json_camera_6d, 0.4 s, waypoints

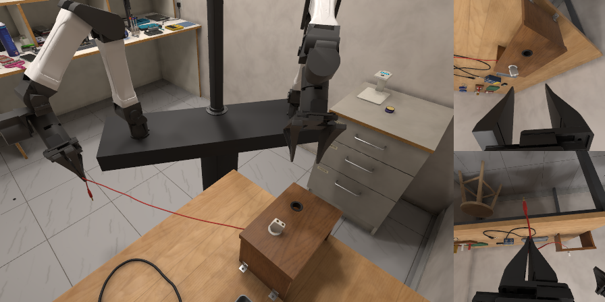R -398 75 703, 52 85 3, 78 -49 38, 1. L 179 16 582, -8 100 -6, 100 7 -5, 55. Camera 622, 1 -76 -65
{"right": {"position": [-0.398, 0.075, 0.703], "rotation": [-0.336, 0.172, 0.926, 0.784, -0.493, 0.377], "gripper": 0.001}, "left": {"position": [0.179, 0.016, 0.582], "rotation": [0.047, 0.060, 0.997, 0.996, 0.074, -0.051], "gripper": 0.055}}

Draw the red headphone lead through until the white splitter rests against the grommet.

{"right": {"position": [-0.324, 0.072, 0.692], "rotation": [-0.286, 0.106, 0.953, 0.875, -0.377, 0.304], "gripper": 0.000}, "left": {"position": [0.180, 0.016, 0.582], "rotation": [0.047, 0.061, 0.997, 0.996, 0.074, -0.051], "gripper": 0.055}}
